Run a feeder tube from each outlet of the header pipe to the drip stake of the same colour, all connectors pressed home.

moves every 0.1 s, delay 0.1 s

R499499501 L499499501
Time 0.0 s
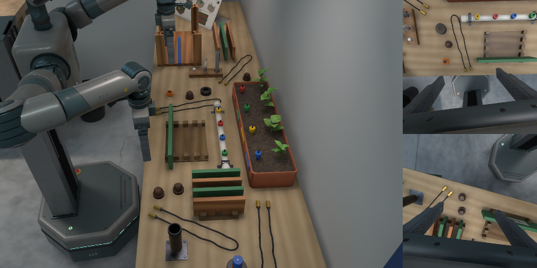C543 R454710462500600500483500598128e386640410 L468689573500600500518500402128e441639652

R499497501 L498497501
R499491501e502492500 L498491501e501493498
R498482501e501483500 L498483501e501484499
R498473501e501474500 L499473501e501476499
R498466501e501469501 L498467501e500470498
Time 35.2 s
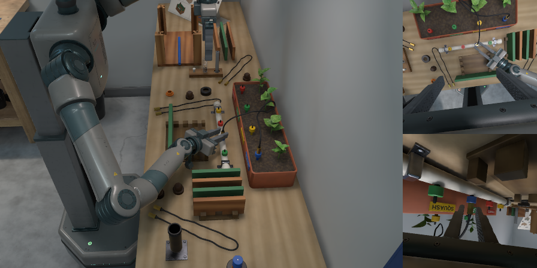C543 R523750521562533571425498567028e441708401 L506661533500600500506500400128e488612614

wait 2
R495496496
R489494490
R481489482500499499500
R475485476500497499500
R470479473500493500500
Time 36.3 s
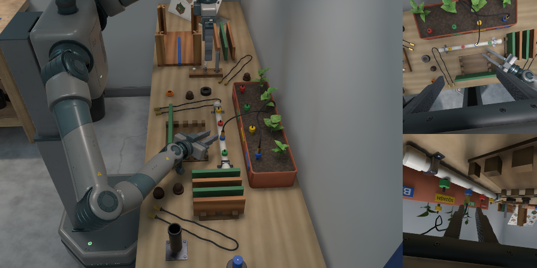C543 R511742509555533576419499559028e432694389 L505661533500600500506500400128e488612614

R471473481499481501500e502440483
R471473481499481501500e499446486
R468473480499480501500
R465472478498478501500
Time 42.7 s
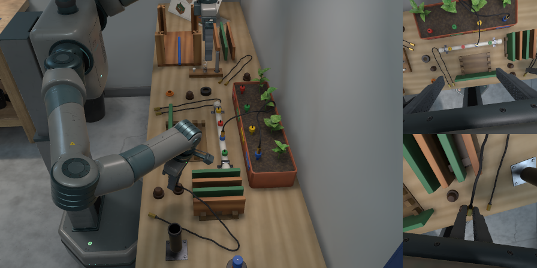C543 R479735443485599507455500410015e430655379 L506661533500600500506500400128e488612614

R544444516489501478500
R544449518488502477500
R546455523488502477500
R547466530488501477500
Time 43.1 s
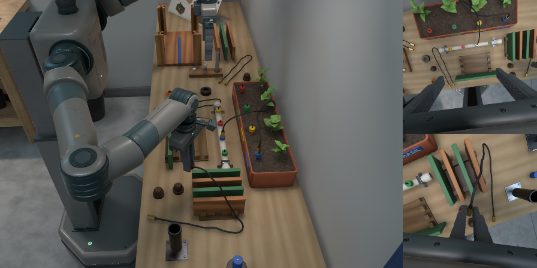C543 R492720448507600496454500411015e436651381 L506661533500600500506500400128e488612614

R549476537488501477500e559490532
R550486543488501477500e565494539
R550493547488501477500e569497548
R546502550488501477500
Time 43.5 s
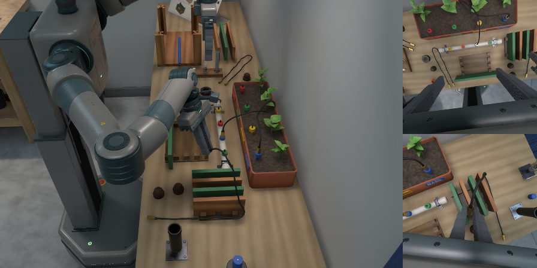C543 R510713461534592481452499412015e459647394 L506661533500600500506500400128e488612614

R541508551489501477500
R531518550489501478500
R522527549489501478500e559523569 Le502502499
R512537548488501479500e558518580
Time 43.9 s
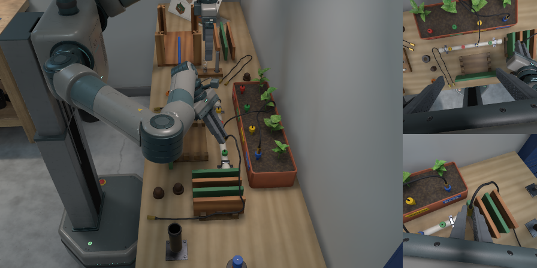C543 R521717475552580471451500413015e475650409 L506661533500600500506500400128e488612614

R506543547488500479500e555513591
R502546544489500480500e548515595
R500546541490500481500e539520595
R499542533492500485500e526526581
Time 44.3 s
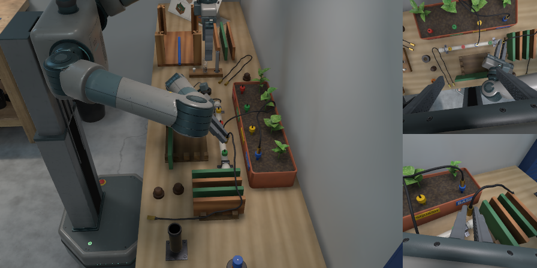C543 R524731489568562461450500413015e493656436 L506661533500600500506500400128e488612614

R499538526494500488500
R499531516496500493500
R499523509498500496500
R499513504
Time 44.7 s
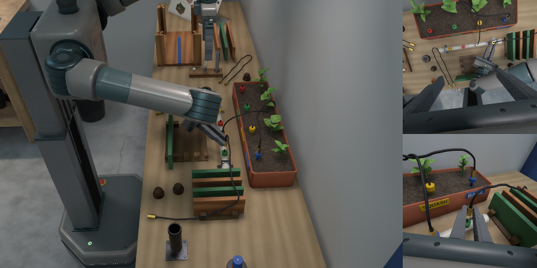C543 R524743497575550457450500413015e500665458 L506661533500600500506500400128e488612614

hold
hold
hold
hold
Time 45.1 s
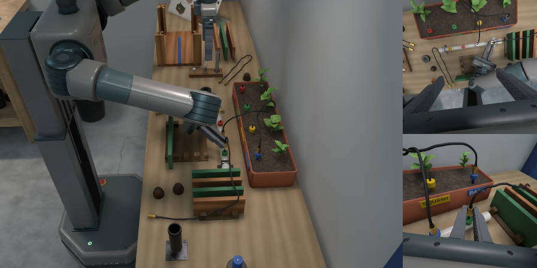C543 R524746498576549457450500413015e500669460 L506661533500600500506500400128e488612614

hold
hold
R499499500
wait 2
R499501500
R499503500
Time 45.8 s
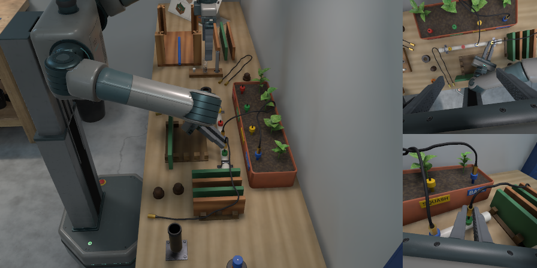C543 R524746498576549457450500413015e500669460 L506661533500600500506500400128e488612614

R499506499499500499500
R499508500
R499510500
R499510500
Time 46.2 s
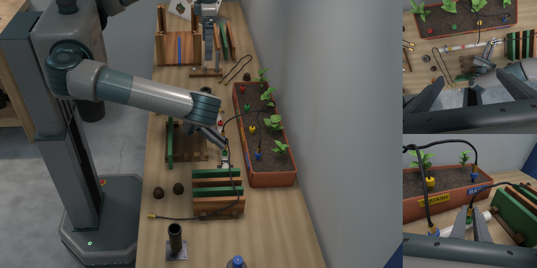C543 R524747497576548456450500413015e500670461 L506661533500600500506500400128e488612614

R499510501
R498510501
R498512501
R498513501
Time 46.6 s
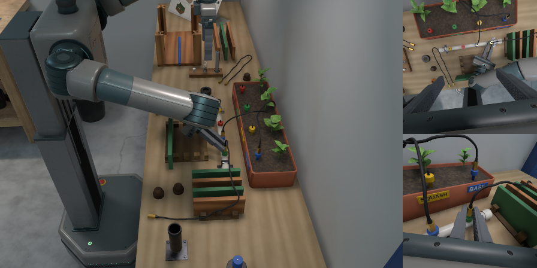C543 R524750497576547456450500414015e499673462 L505661533500600500506500400128e488612614

R498515501
R498515501
R497512501
hold
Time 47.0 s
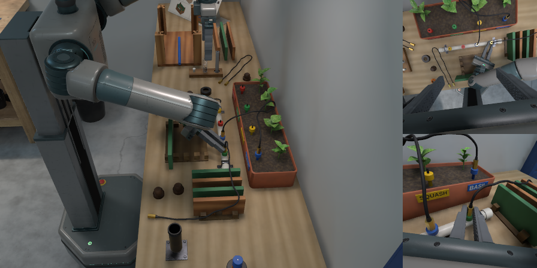C543 R524751497577545455450500414015e499675463 L505661533500600500506500400128e488612614

hold
hold
hold
R498506501e501495498
R499504501e501494497
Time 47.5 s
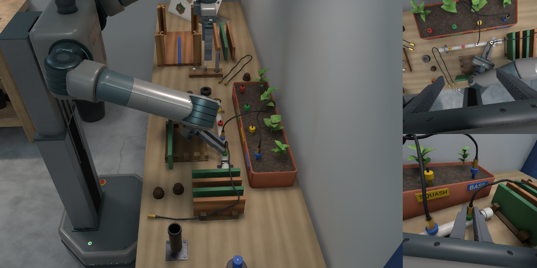C543 R524752497577545455450500414015e499675463 L505661533500600500506500400128e488613614

R500501500
R500498500
hold
hold
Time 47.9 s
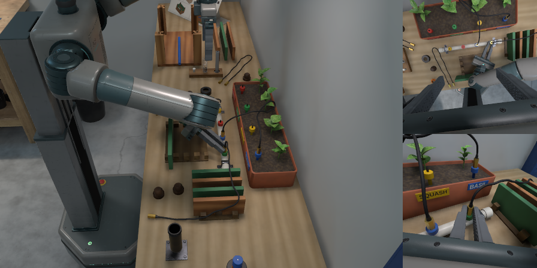C543 R524752497576548456450500413015e499673462 L506661533500600500506500400128e488612614

hold
R500498500500500500513
hold
hold
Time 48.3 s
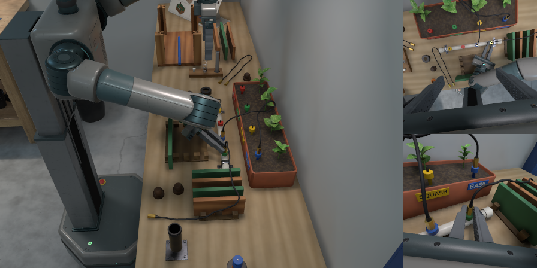C543 R524752497576548456450500413028e499673462 L506661533500600500506500400128e488612614

hold
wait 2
R494496504 L498499501500500500472
R488492507e503495509 L498499501500500500460
R480485510501500501500e506483520 L499499501500500500460
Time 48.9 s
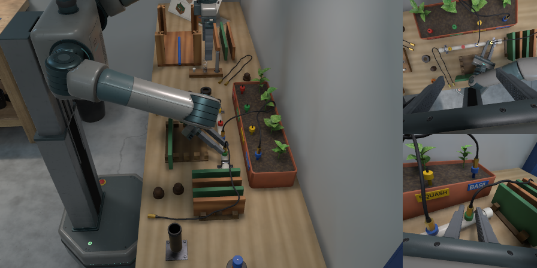C543 R524751498576548456450500413028e499673462 L506661533500600500506500400098e488612614

R475477509501500502500e509469523 L498500501500500500460
R473468503503501505500e507462510 L492502505500500502471e497495506
R474462495505502508500e503459489 L485506510500499504481e495492512
R478455483507503512500 L476514516499498507500e496499521
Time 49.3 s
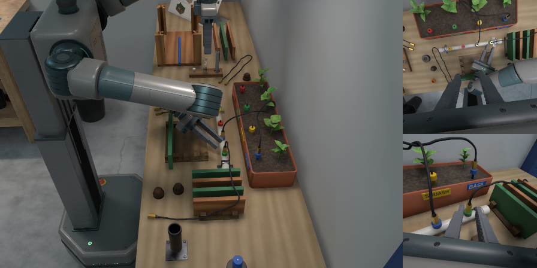C543 R517746500575550457450500413028e501666468 L505661533499600500506500400045e488612614

R482450473509503515500 L470524519499497510500e501513526
R485446466510503517500 L465537523499496514500e505528530
R487444464511503518500 L463547525499496516500e507538532
R487445462511503518500 L462555526498496517500e507547533
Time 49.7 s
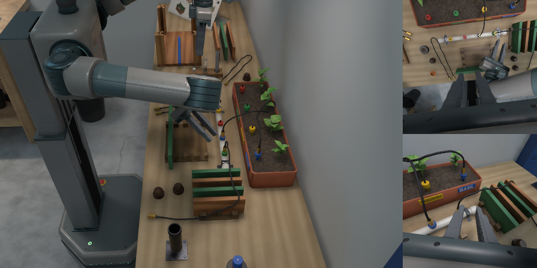C543 R511729491563567461447500415028e497643445 L496670540488599499509500400028e488616624

R487447461511503518500 L462558526498496517500e505550534
R485455457512503518500 L462559526498496517500e503553534
R484463453512503518500 L462559525498495517500e500553534
R483475446513503518500 L462560525498495517500
